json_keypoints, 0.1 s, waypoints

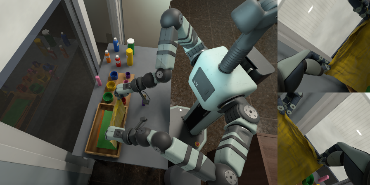R 551 -76 270, 33 -9 -94, 90 -25 34, 0, tips 10 34 105, 18 40 105, 3 42 106, -11 39 103. L 629 95 267, 30 -18 -94, -82 46 -34, 0, tips 16 -35 104, 23 -43 106, 4 -39 104, -10 -38 102. Base. Camera 576 306 971, -16 -47 -87, -95 30 1
{"right": {"points": [511.6, -64.5, 382.7, 542.3, -73.0, 266.6, 560.4, -78.1, 273.5], "thumb": [10.4, 34.4, 105.4], "index": [17.9, 39.5, 104.6], "middle": [3.2, 42.4, 106.4], "ring": [-10.5, 38.6, 102.5]}, "left": {"points": [593.3, 116.0, 379.9, 620.6, 99.3, 263.8, 637.0, 90.1, 270.7], "thumb": [16.4, -34.6, 104.1], "index": [23.0, -43.3, 105.9], "middle": [4.4, -38.6, 104.3], "ring": [-10.2, -38.4, 102.3]}, "base": [0.0, 0.0, 0.000]}

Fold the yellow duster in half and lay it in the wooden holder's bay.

{"right": {"points": [523.7, -69.6, 378.1, 554.0, -78.7, 261.9, 572.1, -83.7, 268.8], "thumb": [15.5, 58.3, 95.4], "index": [15.7, 28.8, 100.0], "middle": [4.1, 33.6, 101.9], "ring": [-10.5, 38.9, 102.5]}, "left": {"points": [606.2, 111.6, 375.1, 631.8, 95.2, 258.6, 649.1, 85.4, 265.7], "thumb": [14.8, -53.4, 96.0], "index": [16.6, -30.4, 100.5], "middle": [4.3, -34.4, 102.1], "ring": [-10.2, -39.2, 102.3]}, "base": [0.4, 0.1, 0.000]}
